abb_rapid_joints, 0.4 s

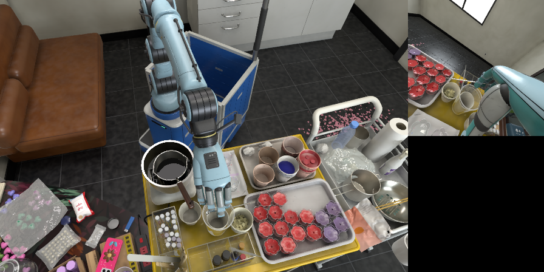R joints -51 14 -1 84 -4 42 9, 703 571 1073, 2 7 -100, 71 70 7, 114, tips 20 -36 136, 24 104 149, 4 123 151, -16 100 145, -33 89 130. Camera 978 690 1784, -48 -29 -83, -53 85 0
MoveAbsJ [-50.8,14.2,-1.3,84.3,-3.9,42.2,8.9], vmax, fine, tool0;
g_MoveTo 114.2;
Set_thumb [20.1,-36.4,136.1];
Set_index [24.4,103.7,148.7];
Set_middle [4.3,122.7,150.7];
Set_ring [-16.0,100.5,144.7];
Set_little [-32.9,88.8,129.8];

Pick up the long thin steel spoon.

MoveAbsJ [-51.6,13.7,0.4,86.9,-10.2,42.9,22.4], vmax, fine, tool0;
Set_thumb [20.3,-37.7,135.7];
Set_index [26.5,103.6,149.5];
Set_middle [4.7,118.5,150.7];
Set_ring [-14.0,97.5,144.7];
Set_little [-32.9,88.7,129.8];
